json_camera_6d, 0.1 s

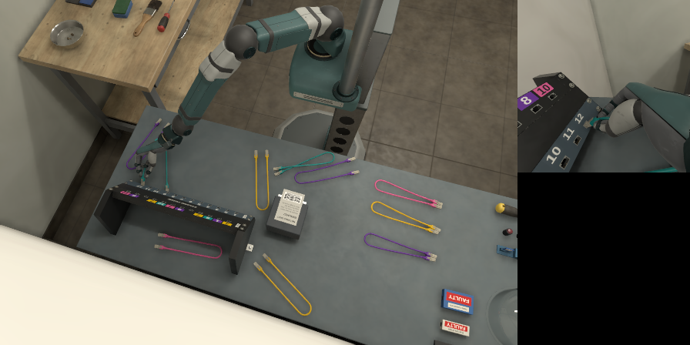R -416 7 1295, -20 95 25, -96 -24 16, 0, tips 15 39 124, 16 59 125, 6 44 72. Base. Camera 2090, -5 -38 -93
{"arm": {"position": [-0.416, 0.007, 1.295], "rotation": [-0.215, 0.204, -0.955, -0.957, -0.240, 0.164], "gripper": 0.000, "thumb": [0.015, 0.039, 0.124], "index": [0.016, 0.059, 0.125], "middle": [0.006, 0.044, 0.072]}, "base": [0.000, 0.000, 0.000]}

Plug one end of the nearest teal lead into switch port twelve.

{"arm": {"position": [-0.415, 0.008, 1.295], "rotation": [-0.216, 0.204, -0.955, -0.957, -0.239, 0.165], "gripper": 0.000, "thumb": [0.015, 0.043, 0.123], "index": [0.017, 0.055, 0.124], "middle": [0.006, 0.044, 0.069]}, "base": [0.000, 0.000, 0.000]}
